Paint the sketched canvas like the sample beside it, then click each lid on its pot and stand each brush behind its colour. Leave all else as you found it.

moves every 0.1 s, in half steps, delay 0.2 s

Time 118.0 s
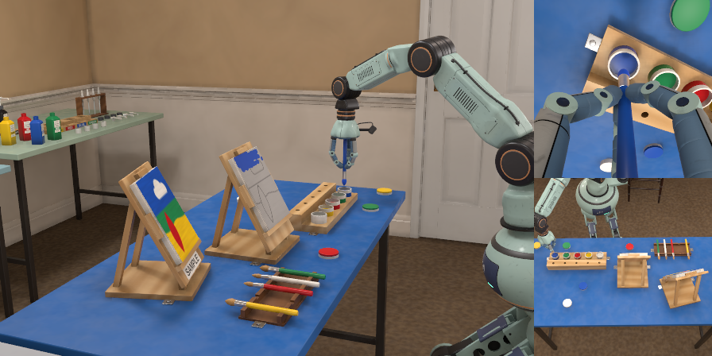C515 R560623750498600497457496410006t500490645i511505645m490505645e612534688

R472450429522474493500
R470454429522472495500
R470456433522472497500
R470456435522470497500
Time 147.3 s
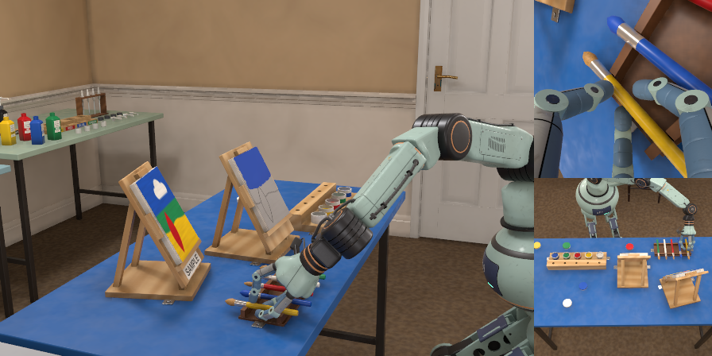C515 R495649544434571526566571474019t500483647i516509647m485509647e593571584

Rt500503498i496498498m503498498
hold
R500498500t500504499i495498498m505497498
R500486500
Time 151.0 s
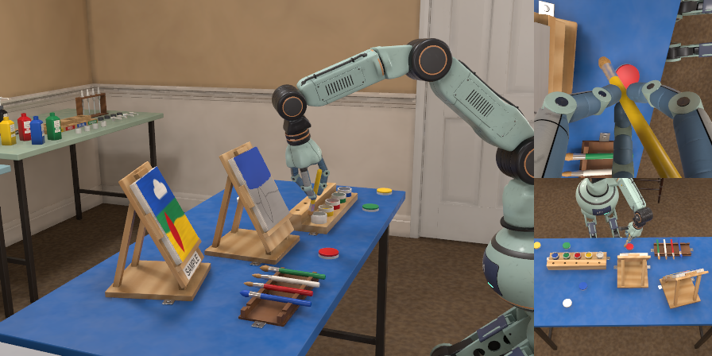C515 R528615637527595517574491434008t500489645i512506646m490506646e595533636

R535494601475524485500i487497494
R530500605474524489500
R526504609472524493500t500502499
R520506611474522499500m512498494
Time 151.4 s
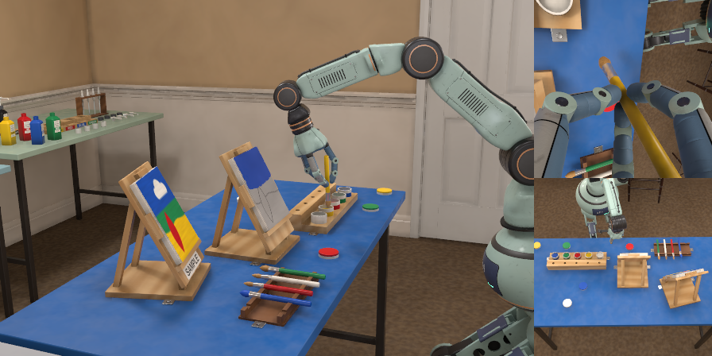C515 R538613658540591493560468427008t500489645i511506646m490506646e595533650

R514510614476522503500
R506514610480520505500t500501500i489498495m511498495
R502518608484518509500
R499516590488514510500i488497494m512498495
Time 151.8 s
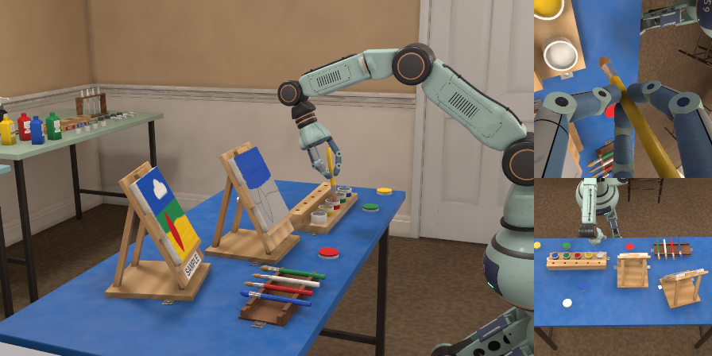C515 R542615685537586466545451426008t500489645i511506646m490506646e594542671

R498512570492510508500t500502499i487497493m513497494
R497508538
R498504510500502502500
Ri488498494m512498494
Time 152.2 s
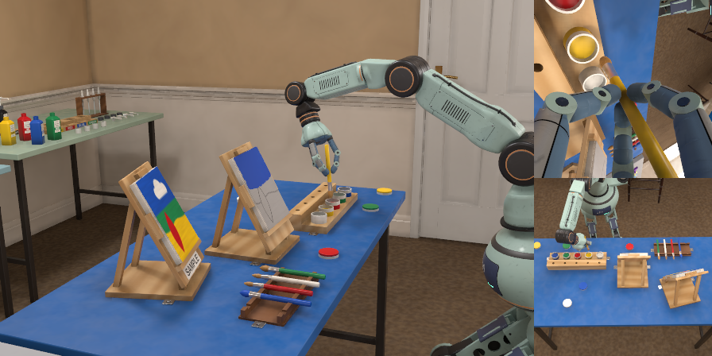C515 R542617701529585456542448426008t500489646i511506646m489506646e594548681

Rt500501499
R498502500i489498495m511498495
R492518496500500502500t500499500i491498496m509499496
R488536492500500506500i492499497m508499497
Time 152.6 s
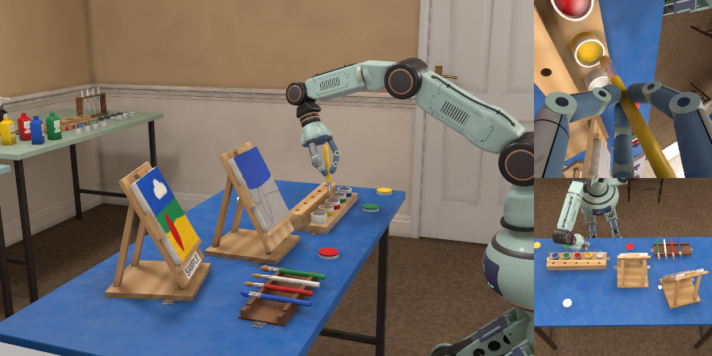C515 R542618702528585456542448426008t500489645i511507646m489506646e595549682

R490536492i493499497m507499497
R496528494i494499497
R498520496500500502500m506499497
R500516498504500504500i494499498
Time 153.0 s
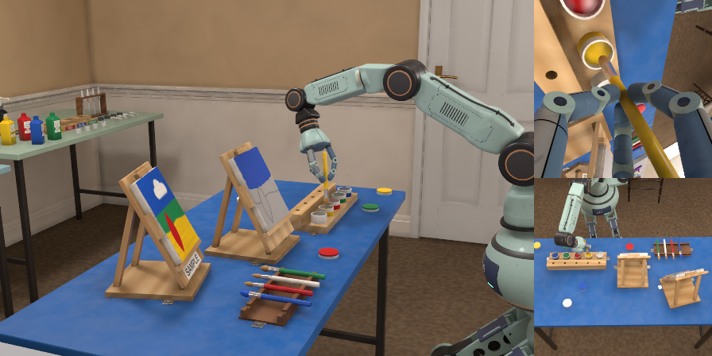C515 R539624701525586456543449426009t500488645i512507646m489506646e593550682

R502510498512500508500t500499501i495499498m505500498
R502504496522500513500
R504504496529500515500
R504504496531500517500m504498498
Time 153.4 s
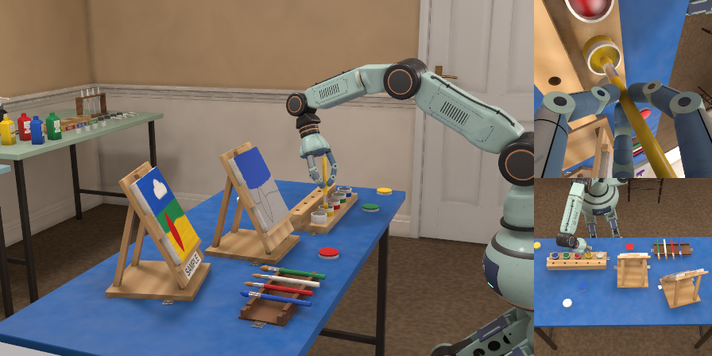C515 R539627701522589461545455423010t500487646i512507646m490507646e596544678

R502506494531500517500t500501499
R502506494531500517500i498498499m502497499
R502504496525498515500t500502499
R502504498516498509500
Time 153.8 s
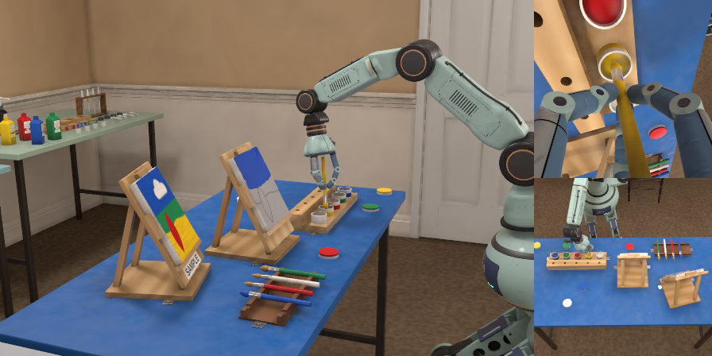C515 R540628700512597479548476416009t500486647i510507645m491507645e601535671

R500508498510500504500
R500510498
Rt500503499m500499500
hold
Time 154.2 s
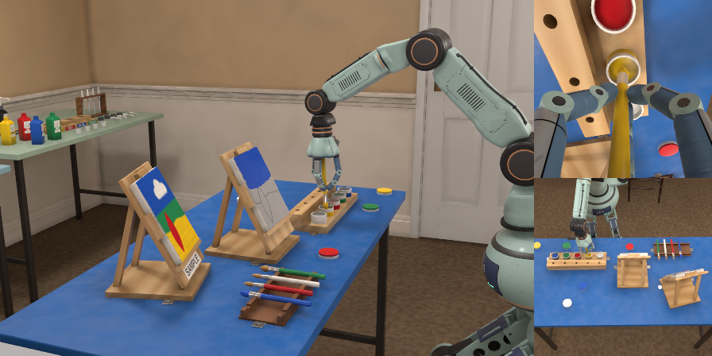C515 R540630700504600493550492414009t500486646i510507645m491506645e604528666

Ri500497500
hold
Rt500505498i497495498m503497498
Rt500512494i487491492m511492492
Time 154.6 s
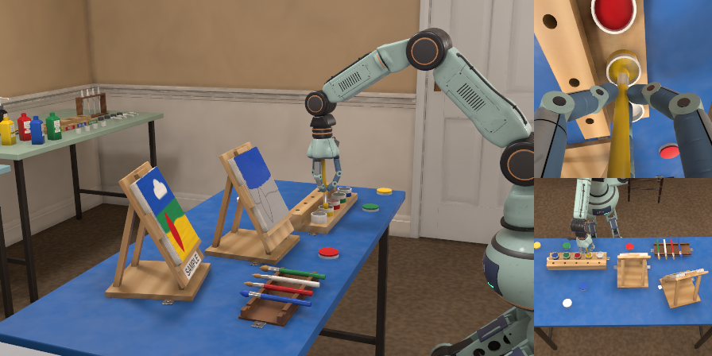C515 R540630700504600493550492414009t500486646i511507646m491506646e605528666

Rt500519489i478486484m520487485
Rt500522487i475485481m523485482
R500500500i476485481
R500478500
R498454496502500500500t500519489i480486484m519487486
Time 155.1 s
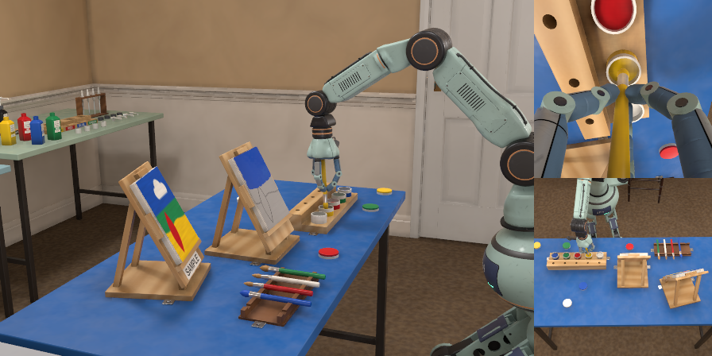C515 R540630700504600493550492414006t500488646i509506645m493505644e604528666

R493446476510496500500t500515492i485488488m514490490
R488452452520490499500
R484458437528486501500m514489490
R484464435532486503500
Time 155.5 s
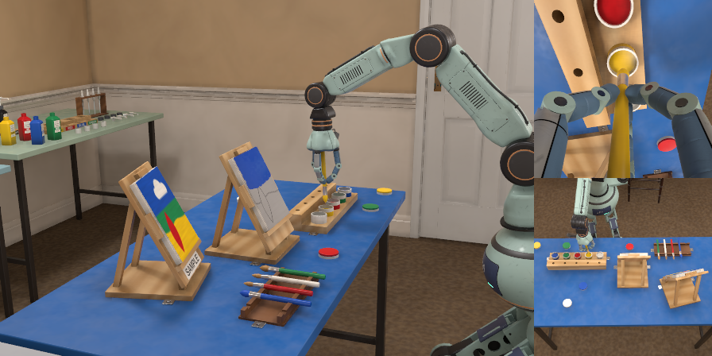C515 R539622698504600496551495414006t500488646i509506645m492505645e607525663

R484468441532486505500
R482468445530486507500
R484470449530486511500
R486472452531486515500
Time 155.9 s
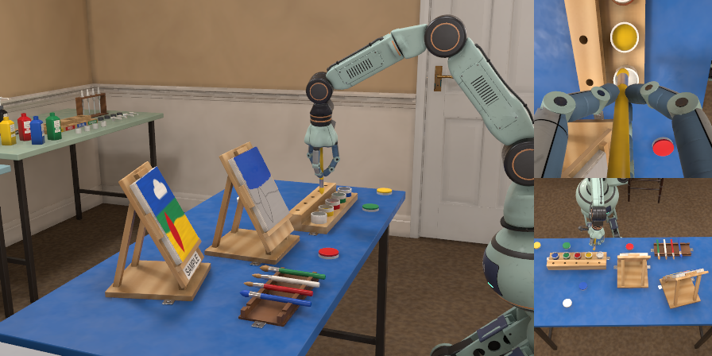C515 R536614686502598520559515421006t500487646i510505645m492505645e612519652

R488474454529486517500
R490476456527484517500
R495480458525482519500
R497482460523482521500t500516491i485488488m513489490
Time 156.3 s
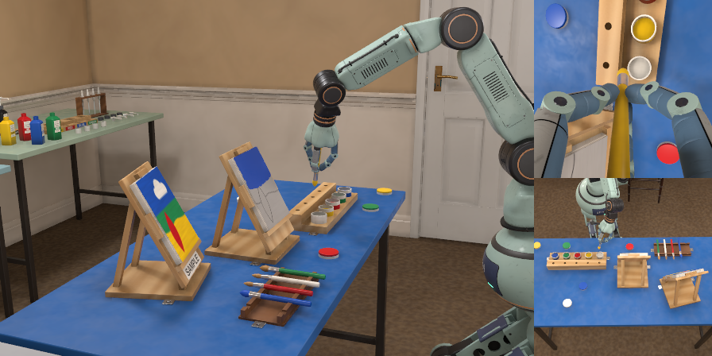C515 R532608676489591541564538433006t500487646i510505645m492505645e618515644

R499484460521480523500
R501488460519478523500
R505492458515476524500
R507496458511474524500
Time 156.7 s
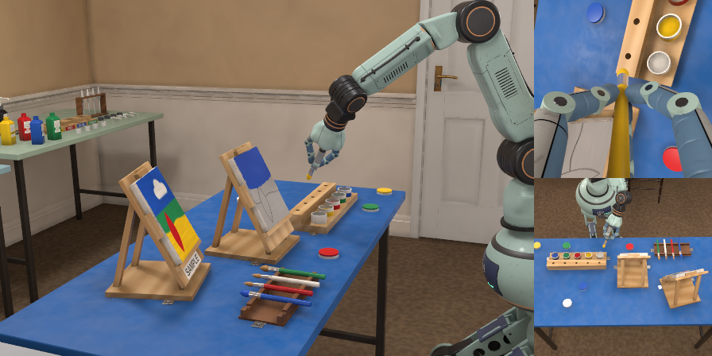C515 R531603667469579553565558451006t500487646i510505645m492505645e625511640

R507502458505472524500
R507506458503472522500
R507508460499472518500i485487489m512488491
R503508464495474516500
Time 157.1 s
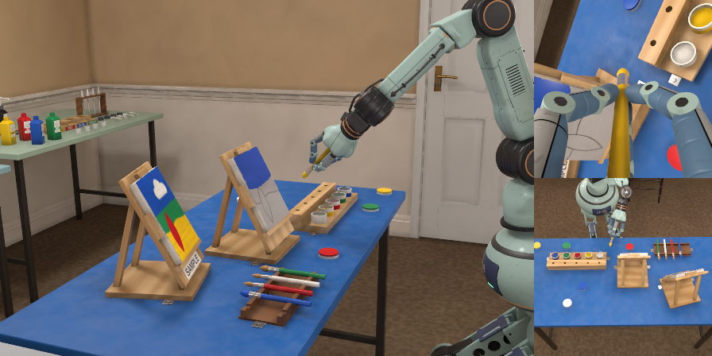C515 R531602658446567551560573468006t500487646i510505645m492505645e633508640

R491508474492478514500
R479510485492482512500
R468518497494488508500
R458524505496492504500
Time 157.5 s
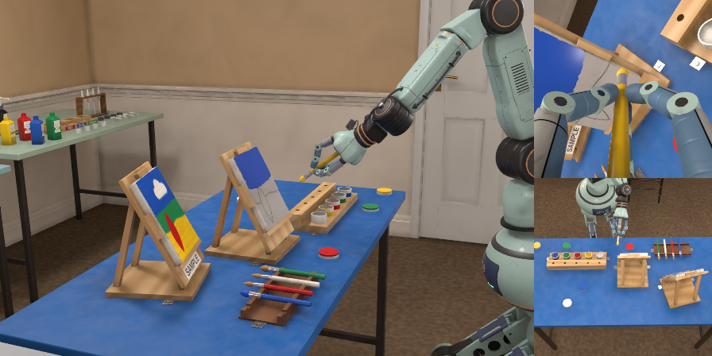C515 R531604650430560538556580477006t500487646i510505645m492505645e636507640

R454524514
R461520515
R476512511t500518490i484487488m514488490
hold
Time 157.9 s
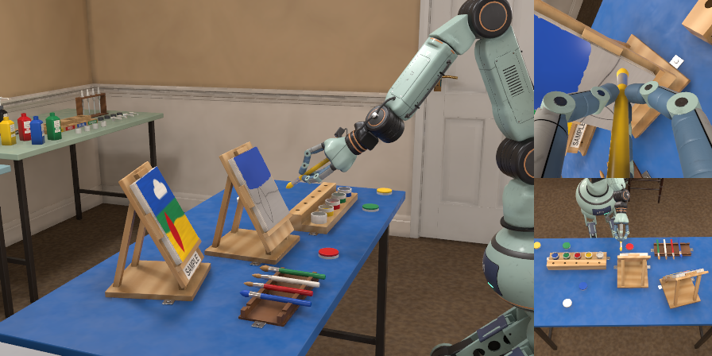C515 R521609651425558532554581478006t500487646i510505645m492505645e627510640

Rm513488490
Ri484486487
hold
R494502502
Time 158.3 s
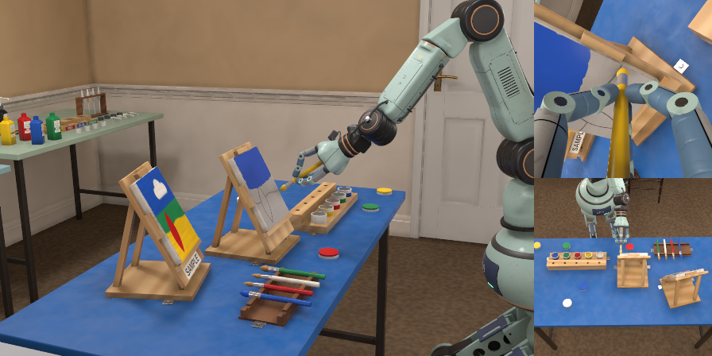C515 R519610652425558532554581478006t500487646i510505645m492505645e626510640

R490506502
hold
R498502502
Rt500520487i482485485m515486488
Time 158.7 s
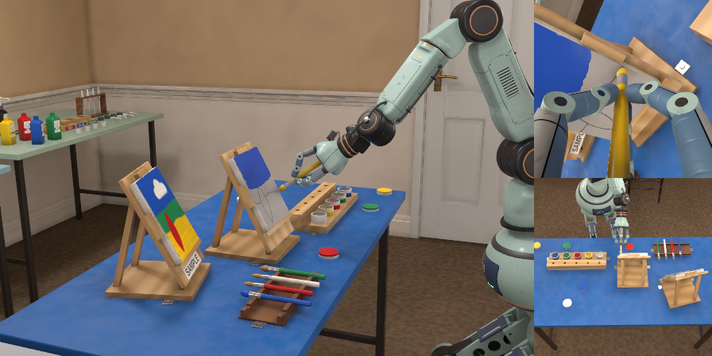C515 R518610652425558532554581479006t500487646i510505645m492504645e625511640

Rt500521487i481485484m516485487
R498500498t500524484i478483481m519484484
R489498480t500523485
R481496463
R476494451t500522486
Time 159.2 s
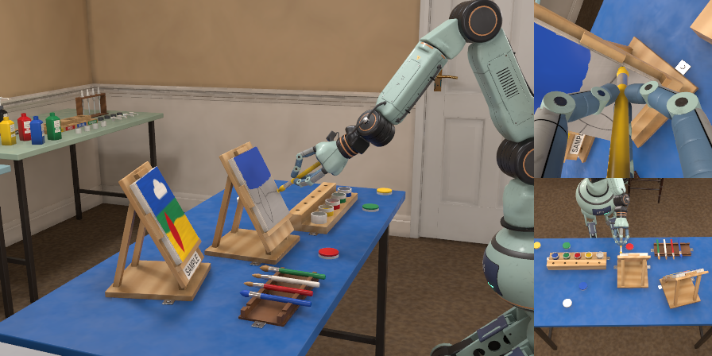C515 R518610652425558532554581478006t500488646i510505645m492504645e625511640

R474492449
R474496447
R476498445
R478502445
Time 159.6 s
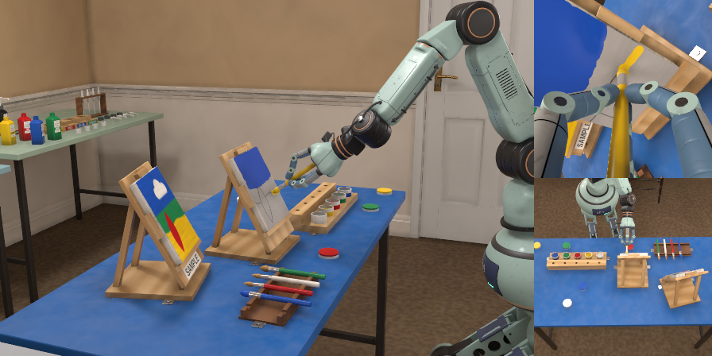C515 R513609641425558532554581478006t500488646i510505645m492504645e621513636

R480504445
R480504445
R478502447
R478500451
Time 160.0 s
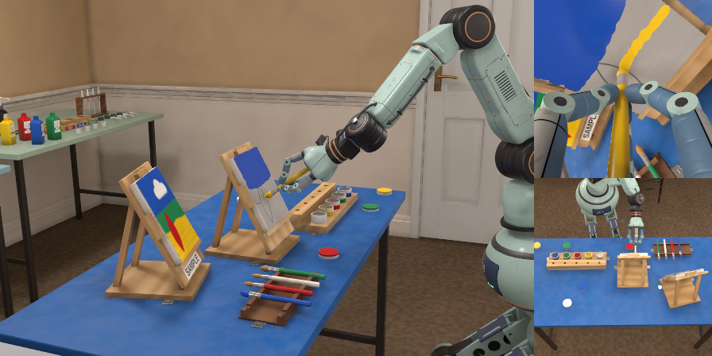C515 R509609629425558532554581478006t500488646i510505645m492504645e616516632

R482500457i479483482m518484485
R493510472
R506516492
R515516516
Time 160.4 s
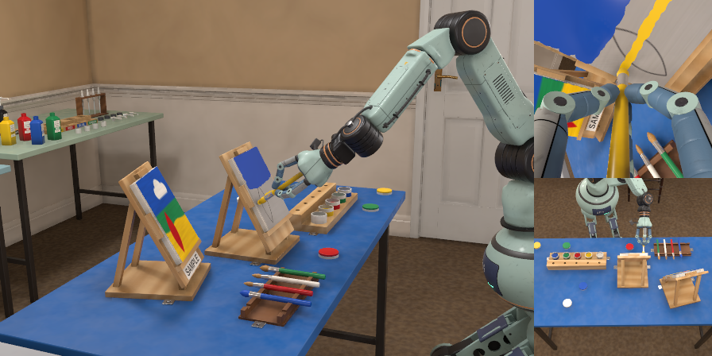C515 R505609620425558532554581478006t500488646i510505645m492504645e613518628

R517508537
R518500549
R518496555t500518489i485487488m511487491
R518496555t500517490i486487489m509488492
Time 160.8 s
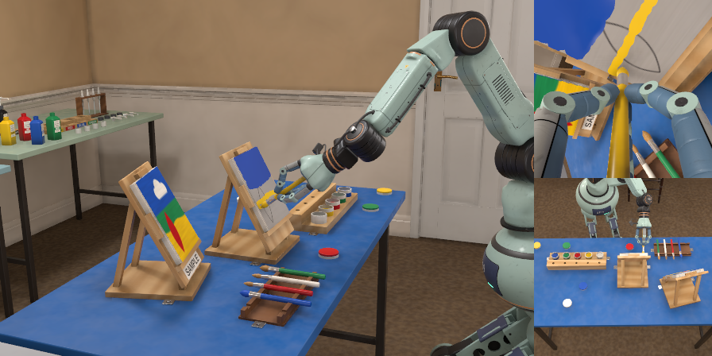C515 R508612622425558532554581479006t500488646i510504645m492504645e614518629

R518496555t500518489
R518498555t500520488i485487488m511488491
R520500555t500519489i487487489m510488492
R522502555
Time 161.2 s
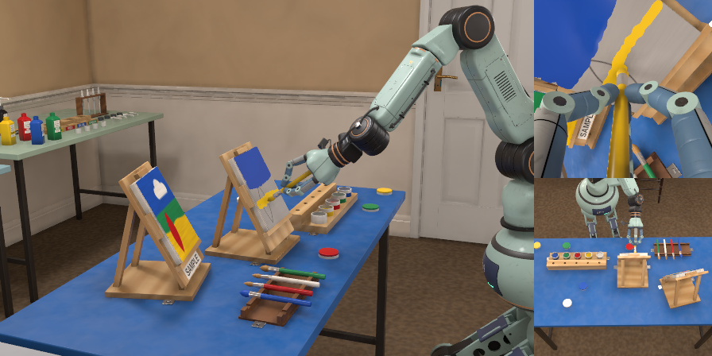C515 R512611635425558531554581478006t500487646i510505645m491504645e619514635

R522506553
R522508551
R522510545t500520488i485486488m511488491
R515512527t500519488i487487489m510488492
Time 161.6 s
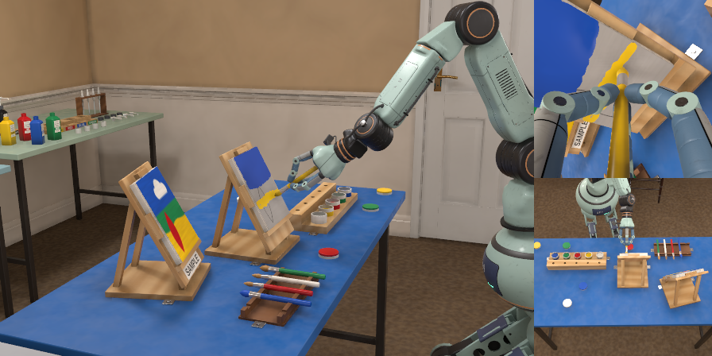C515 R517611647425558531554582479006t500487646i510505645m491504645e623512639

R508514506
R495508482
R485502463t500520488i485486488m511488491
R478498451t500522486i483485486m514486489
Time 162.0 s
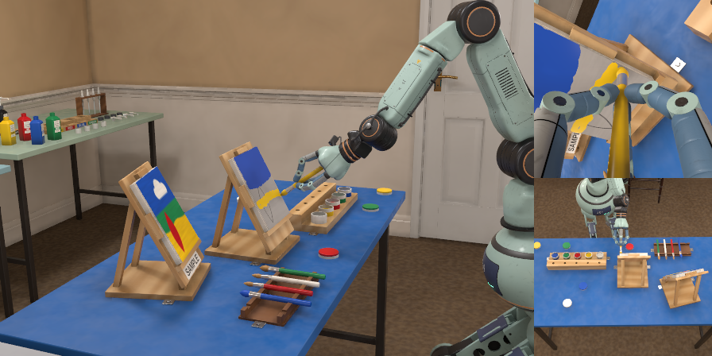C515 R520614652425558531554582478006t500487646i510505645m491504645e623512640

R476498447
R476498445t500523486i481484485m515486488
R476500445t500524485i480483484m516485487
R478500447
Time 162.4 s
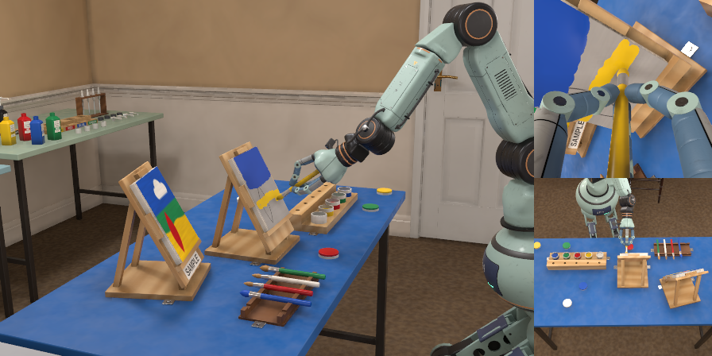C515 R516613641425558532554581478006t500488645i510505645m491504645e619514636

R478500445t500524484i479483482m518485486
R476500445t500523485
R478500447
R480500451
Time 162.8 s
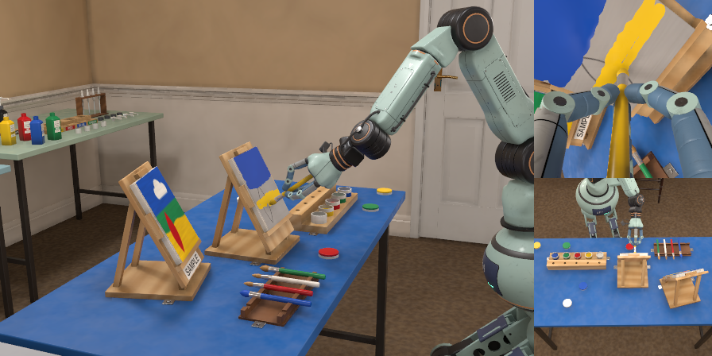C515 R512613630425558532554581478006t500488645i510505645m491504645e616516632

R482502457
R493510472t500521487i482484485m515487489
R504516488t500519489i484485487m512488491
R506514496t500520488i483485486m513487490
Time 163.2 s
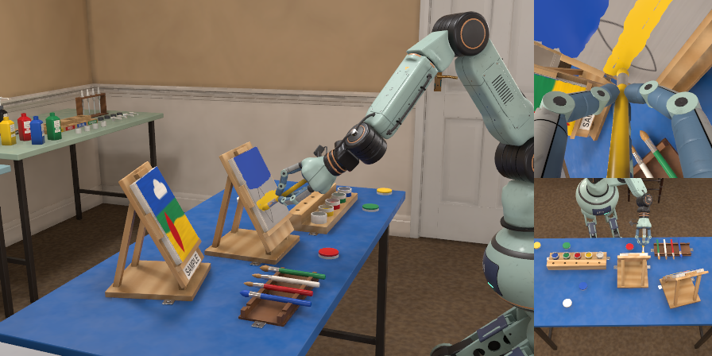C515 R507613620425558532554581478006t500488645i510504645m492504645e612519628

Rt500522486
hold
hold
R507502520
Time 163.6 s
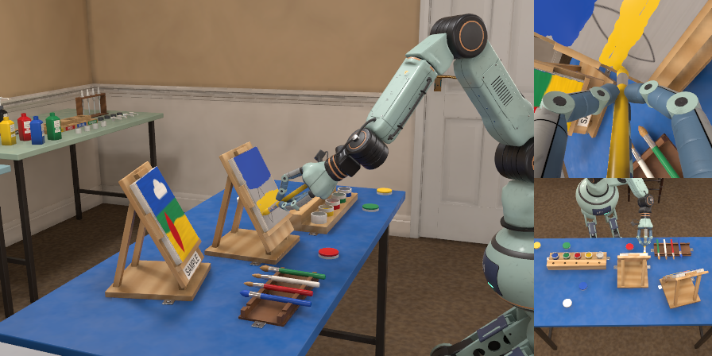C515 R508616618425558532554581478006t500488646i510504645m491504645e611520627

R515502539
R520500551t500520488i486486488m511489492
R518498553t500519489i487487490m510490493
R518498555
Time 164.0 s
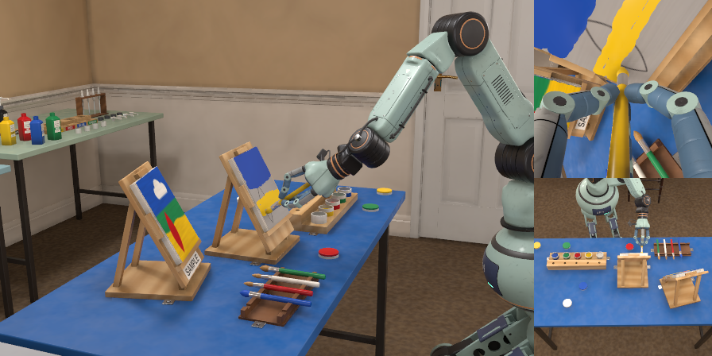C515 R511616625425558531554581478006t500488646i510504645m491504645e614518630

R520500555t500520487i486486488m511489491
R520500557t500521487i484485487m513488490
R520502555t500520488i486486489m511489492
R520502555t500519488i487486489m510490492
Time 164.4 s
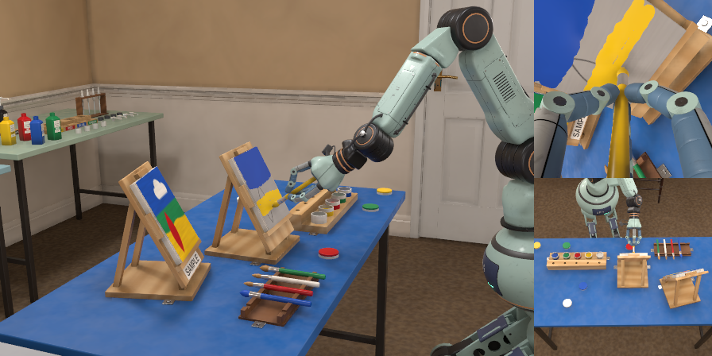C515 R515616635425558531554581478006t500488646i510504645m491504645e617515633

R520502553t500520488i486486488m511489492
R520502551t500522486i483484485m514488489
R522502545t500523485i482484484m516487488
R529492521
